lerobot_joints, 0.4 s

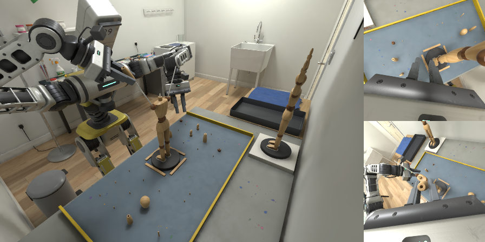R joints 132 55 -93 98 -47 66 11, 437 -122 459, 33 71 -62, 71 -62 -34, 19. L joints 111 47 -95 117 -90 68 38, 457 105 243, 41 -29 -87, -57 -82 1, 23. Torso joints 394. Base. Camera 867 -454 643, -49 68 -55, 82 58 -2
{"right_j1.pos": 131.9, "right_j2.pos": 54.9, "right_j3.pos": -93.4, "right_j4.pos": 98.3, "right_j5.pos": -46.7, "right_j6.pos": 65.6, "right_j7.pos": 10.5, "right_grip.pos": 18, "left_j1.pos": 111.1, "left_j2.pos": 47.3, "left_j3.pos": -95.3, "left_j4.pos": 116.9, "left_j5.pos": -90.2, "left_j6.pos": 68.0, "left_j7.pos": 37.5, "left_grip.pos": 21, "t1.pos": 394.1, "forward.pos": 0.0, "left.pos": 0.0, "turn_left.pos": 0.0}

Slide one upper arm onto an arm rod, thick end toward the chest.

{"right_j1.pos": 131.2, "right_j2.pos": 54.3, "right_j3.pos": -93.7, "right_j4.pos": 99.0, "right_j5.pos": -47.3, "right_j6.pos": 64.3, "right_j7.pos": 11.0, "right_grip.pos": 0, "left_j1.pos": 111.1, "left_j2.pos": 47.4, "left_j3.pos": -95.3, "left_j4.pos": 116.9, "left_j5.pos": -90.2, "left_j6.pos": 68.0, "left_j7.pos": 37.5, "left_grip.pos": 21, "t1.pos": 394.1, "forward.pos": 0.2, "left.pos": 0.0, "turn_left.pos": 0.0}
